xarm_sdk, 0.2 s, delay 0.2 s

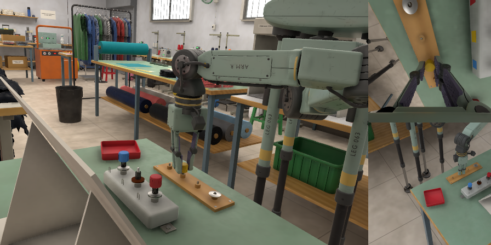R 575 -174 847, 0 0 -100, 84 -54 0, 21. Camera 1133 233 1143, -77 -58 -27, -61 79 7
arm.set_servo_cartesian([574.7, -174.2, 846.9, -179.9, 0.2, 57.0])
arm.set_gripper_position(146)

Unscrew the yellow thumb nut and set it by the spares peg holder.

arm.set_servo_cartesian([574.8, -174.1, 838.7, -180.0, 0.2, 57.1])
arm.set_gripper_position(246)
